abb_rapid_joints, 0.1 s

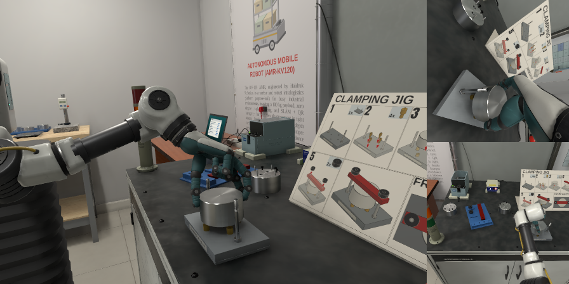R joints 16 50 92 19 -75 7, 474 -600 63, -11 -41 -90, 97 -25 -1, 82, tips 16 0 125, 24 98 127, 6 96 126, -10 43 56, -22 42 51. Torso joints 362. Base. Camera 221 -1089 282, 44 88 -19, 89 -46 -6
MoveAbsJ [16.0,50.0,92.4,19.2,-74.9,7.3], vmax, fine, tool0;
g_MoveTo 82.1;
Set_thumb [15.9,-0.5,125.4];
Set_index [23.9,97.6,126.7];
Set_middle [5.9,95.6,125.6];
Set_ring [-10.2,42.7,55.6];
Set_little [-21.9,41.8,50.6];
Set_torso [361.8];
Set_base [0.0,0.0,0.0];

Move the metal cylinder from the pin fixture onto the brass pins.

MoveAbsJ [16.0,49.4,92.0,18.7,-74.6,7.1], vmax, fine, tool0;
g_MoveTo 66.8;
Set_thumb [15.3,34.6,123.4];
Set_index [23.3,85.4,128.8];
Set_middle [5.6,74.8,123.6];
Set_ring [-10.6,42.2,56.1];
Set_little [-21.5,41.8,50.6];
Set_base [0.1,0.1,0.0];
